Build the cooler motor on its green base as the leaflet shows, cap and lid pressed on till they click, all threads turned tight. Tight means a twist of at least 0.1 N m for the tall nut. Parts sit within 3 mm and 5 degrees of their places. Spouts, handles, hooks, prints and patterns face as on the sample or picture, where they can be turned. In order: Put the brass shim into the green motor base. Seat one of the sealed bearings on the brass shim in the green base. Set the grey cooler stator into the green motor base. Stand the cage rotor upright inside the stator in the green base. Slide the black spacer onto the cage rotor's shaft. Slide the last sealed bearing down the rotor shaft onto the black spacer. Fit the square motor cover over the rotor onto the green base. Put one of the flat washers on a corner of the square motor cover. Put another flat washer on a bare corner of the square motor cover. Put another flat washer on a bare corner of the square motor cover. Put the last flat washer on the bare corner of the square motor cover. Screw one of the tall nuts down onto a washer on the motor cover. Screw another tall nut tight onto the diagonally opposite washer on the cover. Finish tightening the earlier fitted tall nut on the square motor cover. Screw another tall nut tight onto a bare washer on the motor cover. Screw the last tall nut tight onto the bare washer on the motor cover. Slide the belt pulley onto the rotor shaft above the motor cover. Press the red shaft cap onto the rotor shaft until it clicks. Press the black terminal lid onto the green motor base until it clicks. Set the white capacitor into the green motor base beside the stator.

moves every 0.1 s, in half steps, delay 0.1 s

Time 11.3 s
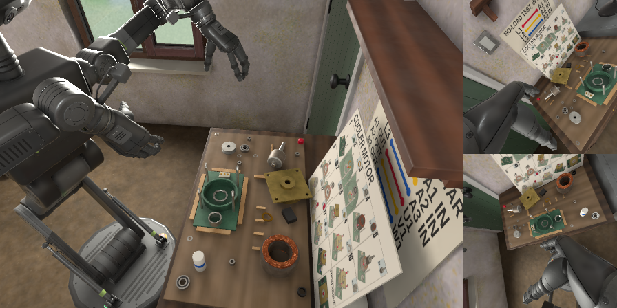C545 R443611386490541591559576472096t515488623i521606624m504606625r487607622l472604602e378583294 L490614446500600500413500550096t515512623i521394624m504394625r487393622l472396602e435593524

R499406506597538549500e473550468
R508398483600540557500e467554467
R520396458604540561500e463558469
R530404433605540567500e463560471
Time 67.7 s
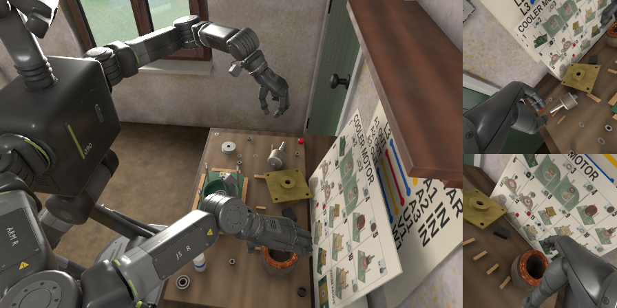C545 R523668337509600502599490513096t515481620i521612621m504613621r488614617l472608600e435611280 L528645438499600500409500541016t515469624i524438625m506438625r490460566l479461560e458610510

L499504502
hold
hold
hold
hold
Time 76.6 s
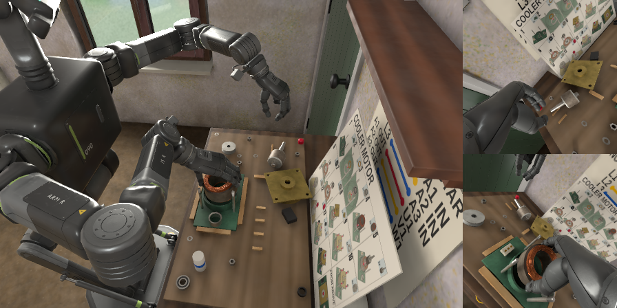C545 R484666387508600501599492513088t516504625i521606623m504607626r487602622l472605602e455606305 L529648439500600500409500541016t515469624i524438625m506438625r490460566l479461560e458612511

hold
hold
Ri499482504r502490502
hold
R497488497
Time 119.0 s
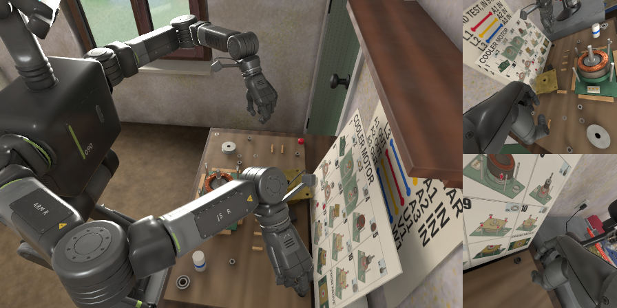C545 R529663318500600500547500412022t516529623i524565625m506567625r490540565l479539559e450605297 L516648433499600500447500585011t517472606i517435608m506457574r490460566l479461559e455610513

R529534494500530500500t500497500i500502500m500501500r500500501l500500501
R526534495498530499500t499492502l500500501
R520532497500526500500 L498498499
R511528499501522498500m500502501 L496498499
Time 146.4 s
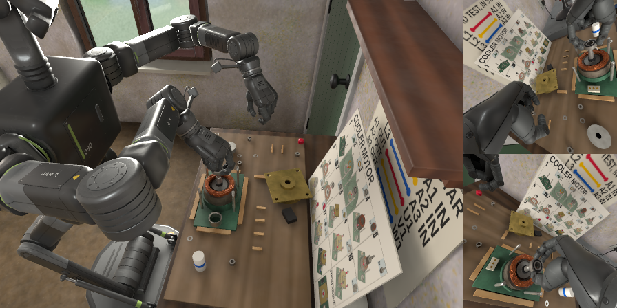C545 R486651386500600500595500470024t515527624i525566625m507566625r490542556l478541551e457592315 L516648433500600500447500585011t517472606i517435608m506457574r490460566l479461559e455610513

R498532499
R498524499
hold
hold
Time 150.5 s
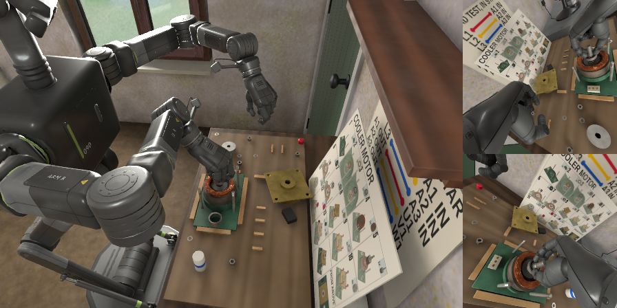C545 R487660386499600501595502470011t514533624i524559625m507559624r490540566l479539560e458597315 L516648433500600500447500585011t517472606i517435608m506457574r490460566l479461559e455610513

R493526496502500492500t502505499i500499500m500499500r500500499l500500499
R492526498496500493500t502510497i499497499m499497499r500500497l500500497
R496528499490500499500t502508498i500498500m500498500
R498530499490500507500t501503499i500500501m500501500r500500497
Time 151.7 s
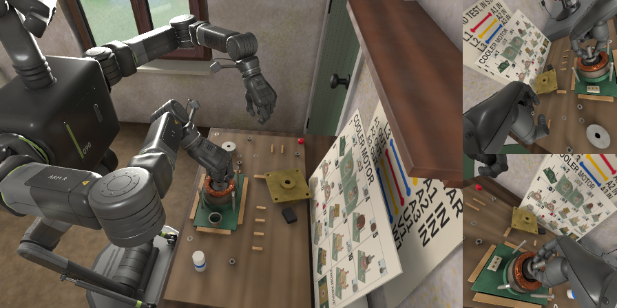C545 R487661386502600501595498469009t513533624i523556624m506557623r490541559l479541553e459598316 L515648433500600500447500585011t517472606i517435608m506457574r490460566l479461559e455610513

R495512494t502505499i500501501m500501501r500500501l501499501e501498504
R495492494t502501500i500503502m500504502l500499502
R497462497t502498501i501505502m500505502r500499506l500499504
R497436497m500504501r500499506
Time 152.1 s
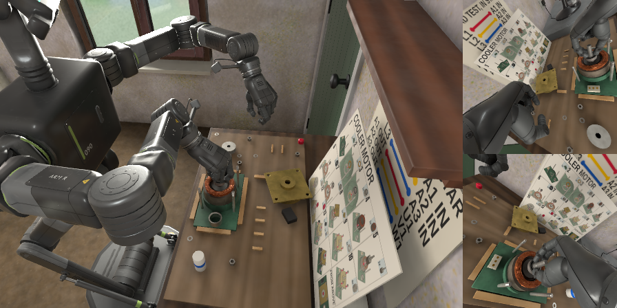C545 R486660386500600500595500470009t514534624i523558624m506559625r490541559l479540553e459597316 L516649433500600500447500585011t517472606i517435608m506457574r490460566l479461559e456611513

R497428497
R494442498t500499500i500501500l500500502
R498466499r500500502
Rl500500502
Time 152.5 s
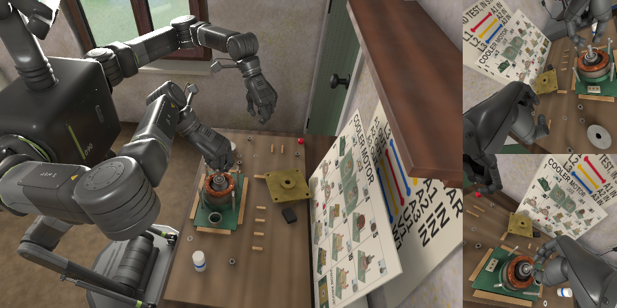C545 R486649386500600500595500470016t515532625i524562626m506562626r490540565l479540556e457591315 L516648432500600500447500585011t517472606i517435608m506457574r490460566l479461559e455611513

hold
hold
R496498499l501499501
R500488500501496498500t500495500i500505500m500505500
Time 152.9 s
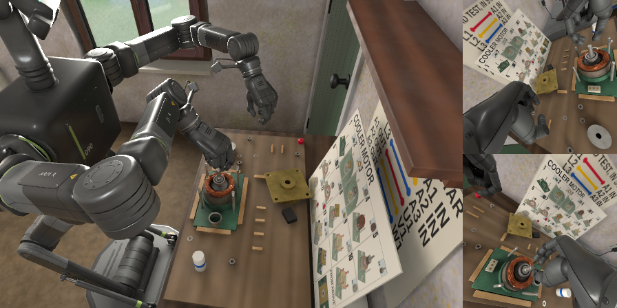C545 R486647386500600500595500470017t515531625i524562626m506562626r490540566l478540558e456590315 L516648433500600500447500585011t517472606i517435608m506457574r490460566l479461559e455611513

R506472500501488498500t500489500i500510500m500511500e492486491
R530474503500480500500t500485500i500515500m500515500e493490490
R561498505500472500500t500485500i500514500m500514500e499510489
R587524509500468500500e507530496
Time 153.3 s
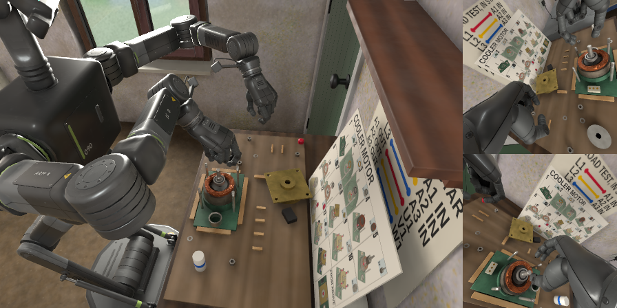C545 R489643387500600500597500477035t515522625i524572626m506572626r491540566l479539559e455588313 L516648433500600500447500585011t517472606i517435608m506457574r490460566l479461559e455610513

R599536510502466501500e511538499
R601540511502466501500
R599542510501466498500
R599542512501466498500
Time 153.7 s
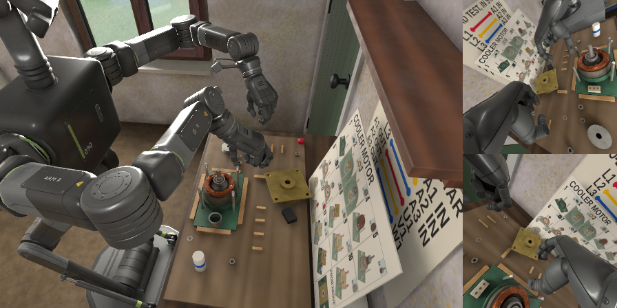C545 R510651389499600500600501502054t515512625i524581626m506581626r491540566l479539559e457595313 L516648433500600500447500585011t517472606i517435608m506457574r490460566l479461559e455610513

R599540512501468498500
R595544511502468499500e518542537
R585548510502468499500
R562550508501472498500
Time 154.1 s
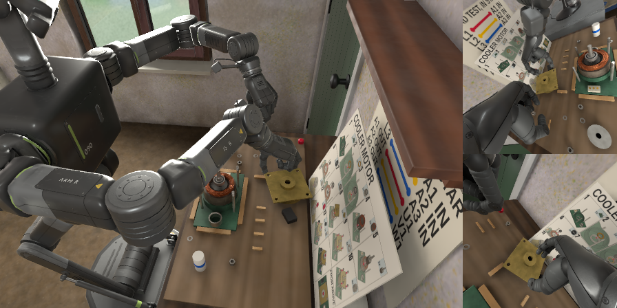C545 R530659392499600500597501524054t515512625i524581626m506581626r491540566l479539559e461604319 L516648433500600500447500585011t517472606i517435608m506457574r490460566l479461559e455610513

R536548504501478498500
R512536501501486498500
R500520500
R498506499
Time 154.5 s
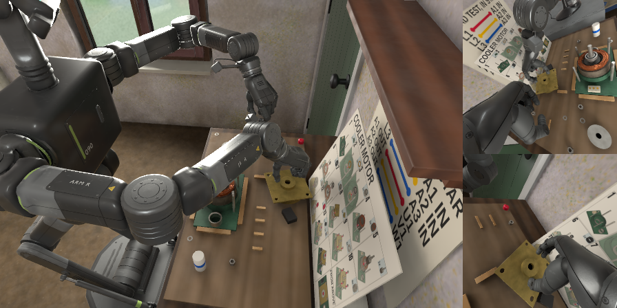C545 R537668393499600500593501537054t515512625i524581626m506581626r491540566l479539559e463611324 L516648433500600500447500585011t517472606i517435608m506457574r490460566l479461559e455610513

R498500499501498498500
R498500499
hold
hold
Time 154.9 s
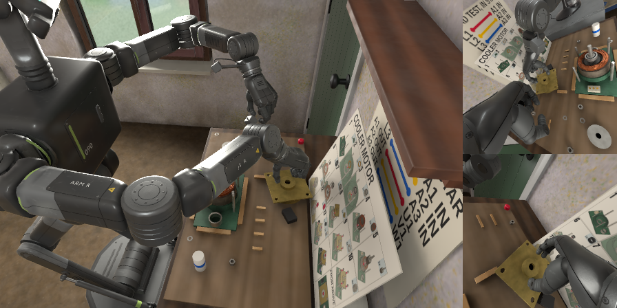C545 R537669393500600500592500538054t515512625i524581626m506581626r491540566l479539559e462612324 L516648433500600500447500585011t517472606i517435608m506457574r490460566l479461559e455610513

hold
R498512499
R499526502
R498534501
R498530501
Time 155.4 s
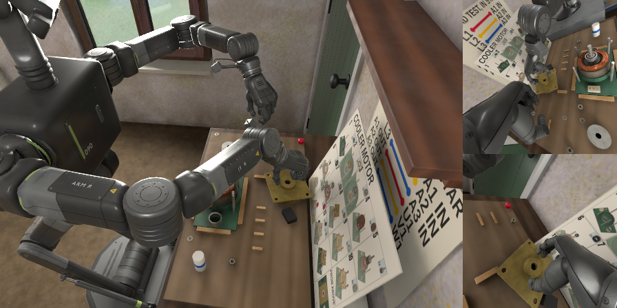C545 R537672393500600500592500538054t515512625i524581626m506581626r491540566l479539559e463614324 L516648433500600500447500585011t517472606i517435608m506457574r490460566l479461559e455610513

R499518498
R499506498
R497500497
hold
hold
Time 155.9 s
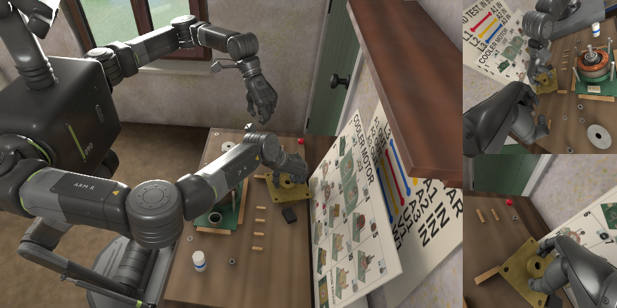C545 R537676394500600500592500538054t515512625i524581626m506581625r491540566l479539559e463616325 L516648433500600500447500585011t517472606i517435608m506457574r490460566l479461559e455610513

Rt500507500i500495500m500495500
hold
Ri500495500m500495500
Rt500505500i500494500m500495500
Rt500504500m500495500
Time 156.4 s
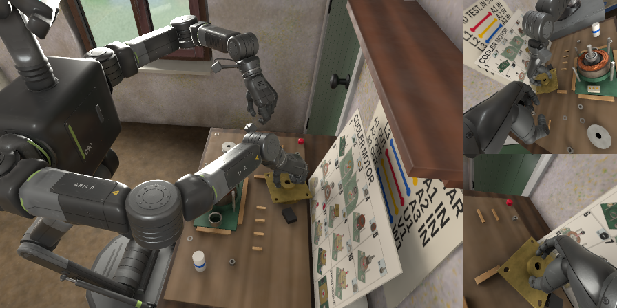C545 R537676394500600500592500538046t515517625i524577626m506577625r491540566l479539559e463616324 L516648433500600500447500585011t517472606i517435608m506457574r490460566l479461559e455610513

Rt500505500i500494500m500498500
Rt500500499i500494500m500500499
Rt500507499i499496499m500496499
Rt501520495i499491498m500490497r500501498l500500498
Rt503534490i498485496m499484495r500500497
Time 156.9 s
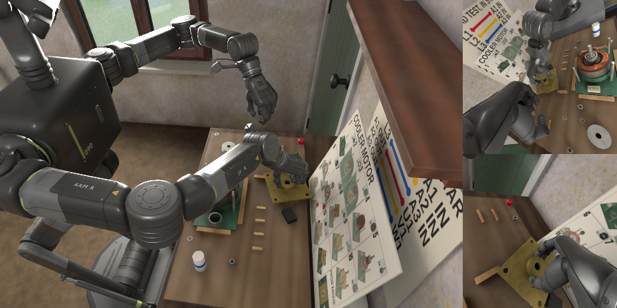C545 R537676394500600500592500538041t515518625i524572626m506574625r491540566l479539559e463616325 L516648433500600500447500585011t517472606i517435608m506457574r490460566l479461559e455610513

Rt504537487i498483495m499484494l500500497
Rt504537488i498482495m499483494r499500497
Rt504536488r500500497l501501498
Rr500500497l501501498
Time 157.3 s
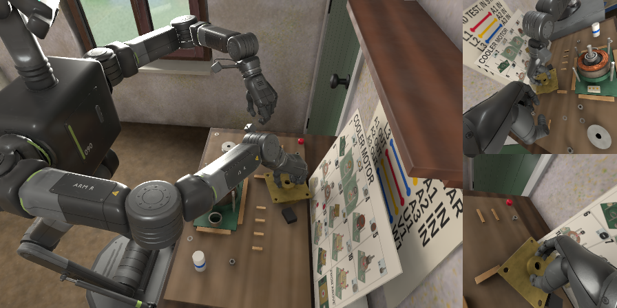C545 R537676393501600500592499538036t515521624i524571625m505572625r490540563l479539556e463616324 L516648432500600500447500585011t517472606i517435608m506457574r490460566l479461559e455610513

Ri497482495r500500497l501501498
hold
R498496499r500500497l500500498
R498492499
R498484499
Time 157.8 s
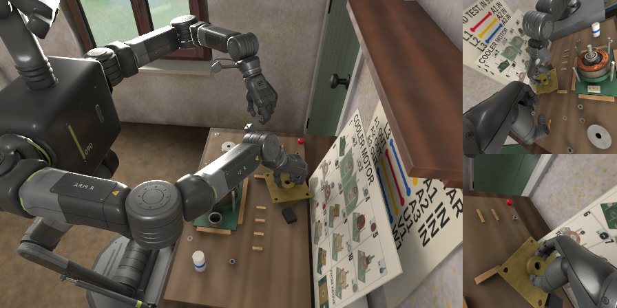C545 R537676393500600500592500538036t515521624i524571625m505571625r490540559l479540553e463616324 L516648433500600500447500585011t517472606i517435608m506457574r490460566l479461559e455610513

R498472499r499501499l500501499e501482502
R498462499e501476502
R499458498
R496462499r500501499l500501499
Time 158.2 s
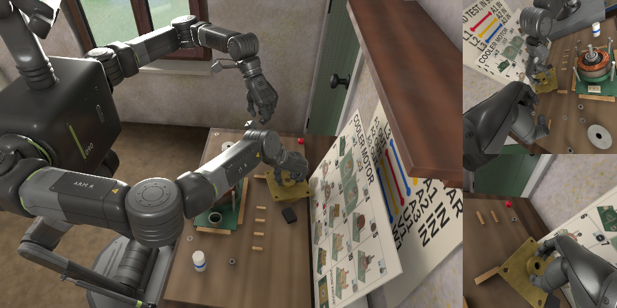C545 R537672394500600500592500538036t515521624i524571625m505571625r490540557l479541552e463614324 L516648433500600500447500585011t517472606i517435608m506457574r490460566l479461559e455610513

hold
hold
Rr500502499
hold
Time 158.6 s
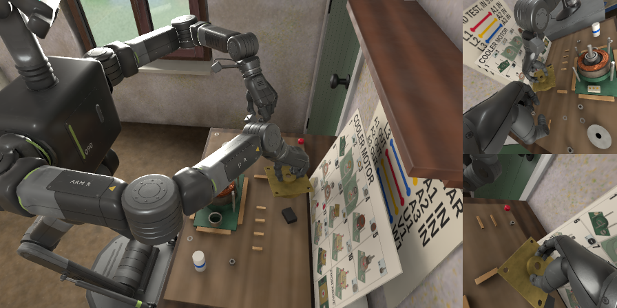C545 R537668394500600500592500538036t515521624i524571625m505571625r490541557l478542551e463612324 L516648433500600500447500585011t517472606i517435608m506457574r490460566l479461559e455610513

R496490499
R490468497500502500500
R479444494500504500500
R448426491500508500500
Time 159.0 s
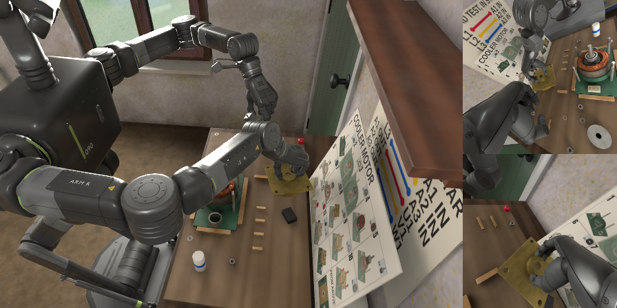C545 R536666393500600500593500537036t515521624i524571625m505571625r490543556l478542551e463611324 L516648433500600500447500585011t517472606i517435608m506457574r490460566l479461559e455610513

R419424486500514500500e479444450
R399424483500518500500e476442447
R395426482500518500500e473444450
R394430484500518500500e473448459
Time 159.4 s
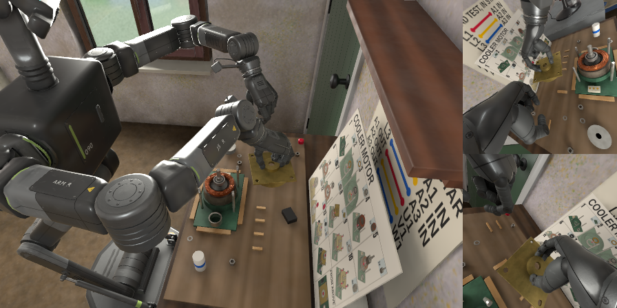C545 R521652391501600500596499528036t515521624i524571625m505571625r490543556l478542551e459601315 L516648432500600500447500585011t517472606i517435608m506457574r490460566l479461559e455610513

R396428484500518500500e471444464
R394436484499520502500e472446473
R392446483499520502500e475456478
R403486484499518502500e484476485
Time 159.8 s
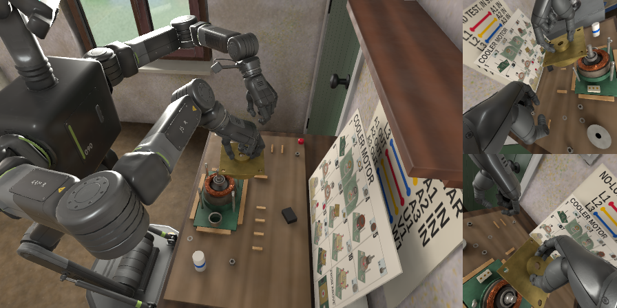C545 R503641388501600500598499518036t515521624i524571625m505571625r490543556l478542551e453591307 L516649433500600500447500585011t517472606i517435608m506457574r490460566l479461559e455611513

R415532485499514502500e493500488
R449558489499508502500e504520495
R476558495e509528498
R495538496e507520504
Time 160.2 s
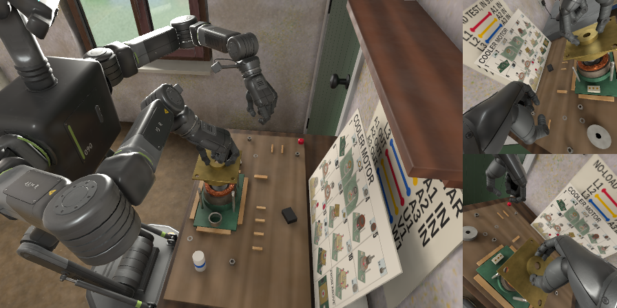C545 R487644386501600500600499508036t515521624i524571625m505571625r490543556l478542551e451589305 L516648433500600500447500585011t517472606i517435608m506457574r490460566l479461559e455611513

R496516499
hold
hold
hold
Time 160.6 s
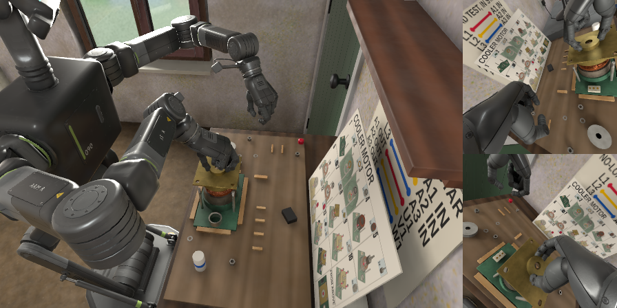C545 R486650386500600500600500508036t515521624i524571625m505571625r490543556l478542551e452592305 L516648433500600500447500585011t517472606i517435608m506457574r490460566l479461559e455611513

R499496498i497481494m501484494
hold
hold
hold
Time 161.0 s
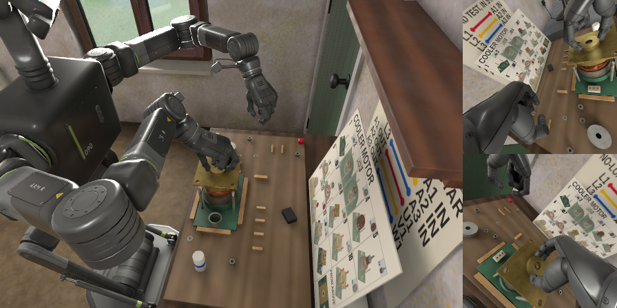C545 R486650386500600500600500508036t515521624i524571625m506571625r490543556l478542551e452592305 L516648433500600500447500585011t517472606i517435608m506457574r490460566l479461559e455611513

R498512499
R498528501
R498536501498502499500
R500526500
R500520500
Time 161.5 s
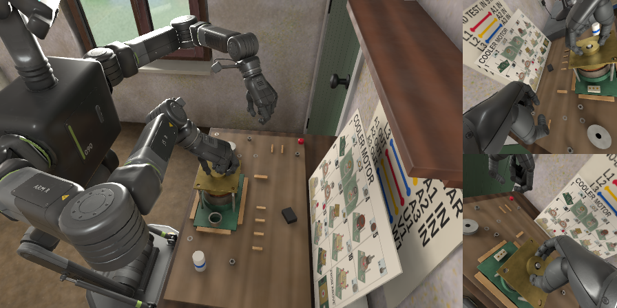C545 R486655386500600500600500508036t515521624i524571625m506571625r490543556l478542551e454595306 L516648433500600500447500585011t517472606i517435608m506457574r490460566l479461559e455611513

R499514498
R497506497
hold
hold
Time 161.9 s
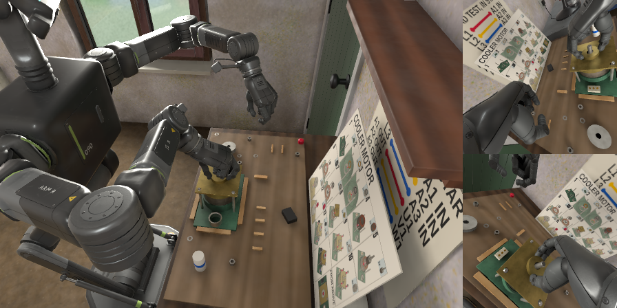C545 R487659386500600499600500507036t515521624i524571625m506571625r490543556l478542551e455597306 L516648433500600500447500585011t517472606i517435608m506457574r490460566l479461559e455611513

R498502499
R498510499
R496516499
R497520497
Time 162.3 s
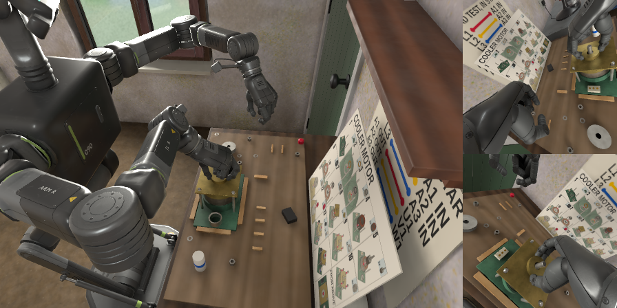C545 R487660386501600499600499507036t515520624i524571625m506571625r490543556l478542551e455598306 L516648433500600500447500585011t517472606i517435608m506457574r490460566l479461559e455610513

R497524497
R499526498e503508503
R497524497
R497522497i498483495
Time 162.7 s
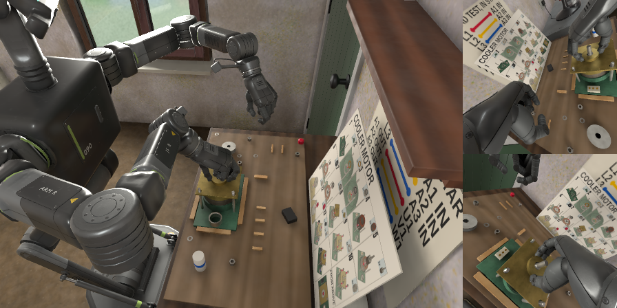C545 R487661386501600500600499507036t514520624i524571625m506571625r490543556l478542551e455599306 L516648433500600500447500585011t517472606i517435608m506457574r490460566l479461559e455611513

R497512497
R497502497
R497498497
hold
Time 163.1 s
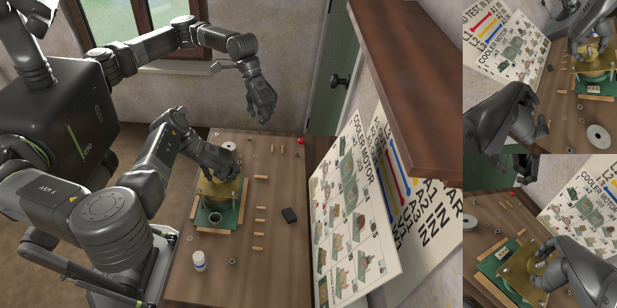C545 R487661386500600500600500507036t515520624i524571625m506571625r490543556l478542551e455598306 L516648433500600500447500585011t517472606i517435608m506457574r490460566l479461559e455611513

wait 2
R496502499t503528492i498487497m500488496
Rt501510498i499495499m500496499
Rt500499500i500501500m500501500
Rt500499500i500501500m500501500
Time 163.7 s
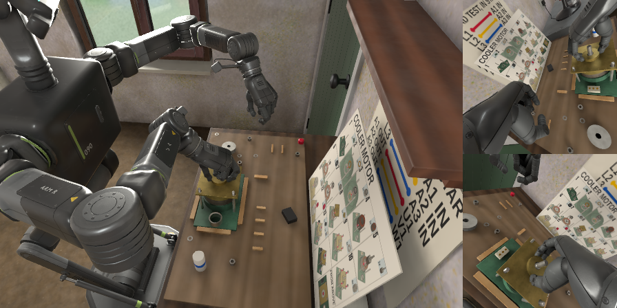C545 R487661386501600499600499507036t515520624i525571625m506571625r490543556l478542551e455598306 L516648433500600500447500585011t517472606i517435608m506457574r490460566l479461559e455611513

Rt500498500i500502500m500502500
Rt500498500i500502500m500502500
Rt500494500i500506500m500506500r500499501l500499501
Rt501495500i499507500r500499502
Ri499507500m500503500r500498506l501498505
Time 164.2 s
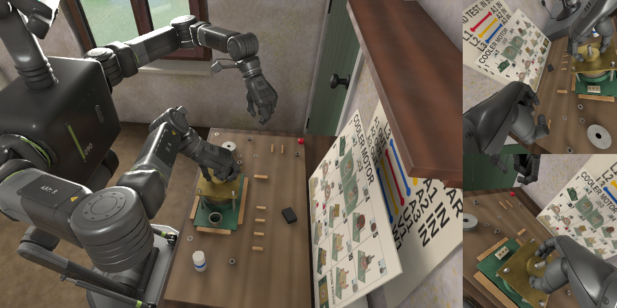C545 R487661386501600499600499507042t514517624i525573625m506575625r490543556l478542551e455598307 L516648433500600500447500585011t517472606i517435608m506457574r490460566l479461559e455611513

Ri499505500r500499504l500499503
R497498497r500497504l501499506
R497482497t501499500i499502500r500498503l500499504
R497462497t500501500i500499500r500500505l501499504
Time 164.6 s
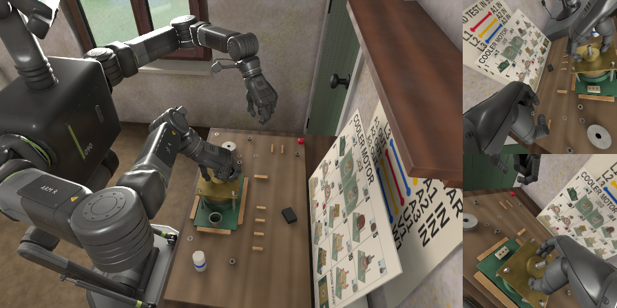C545 R487661386500600499600500507051t515514624i524581625m506579625r490540561l478540555e455598306 L516648433500600500447500585011t517472606i517435608m506457574r490460566l479461559e455611513

R498448499t500508500i500497500m500497500r500501503
R498450499t501517498i500492500m500493499r500502499l500501499
R498466499t500502500i500499500m500499500r500500501l500500501
Rt500495500i501500500m500502500l500500501
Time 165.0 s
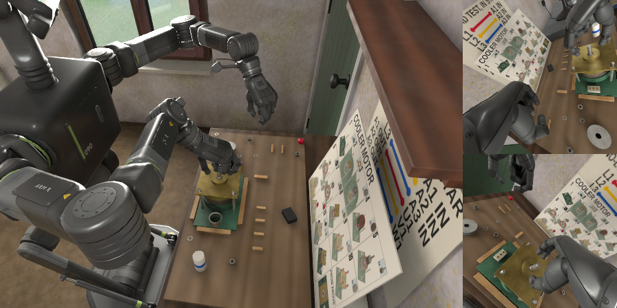C545 R487653386501600499600499507042t515520624i523578625m506576625r490540565l479539559e454594306 L516648433500600500447500585011t517472606i517435608m506457574r490460566l479461559e455611513

Rt499491501i500502500m500504501
hold
hold
R495476488501502498500e490482491 L497520497t500499500i500501500
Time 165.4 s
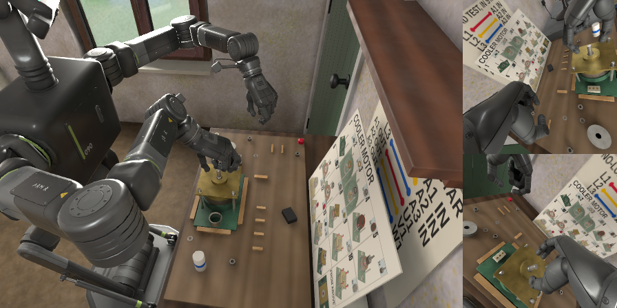C545 R487651386500600499600500507047t515516624i524578625m506578625r490540566l479539560e453593306 L516648433500600500447500585011t517472606i517435608m506457574r490460566l479461559e455611513

R489458474501508498500e481470480 L497546497t501496499i501504499m500500498r500500499l500499499
R480456440500518500500e466470459 L497576495t500499500i500501500m499500500r500501500l500499500
R472472411501528502500 L497594495m500500501r500500501
R466484390501534502500 L496606493m500500501r500500501l500500501
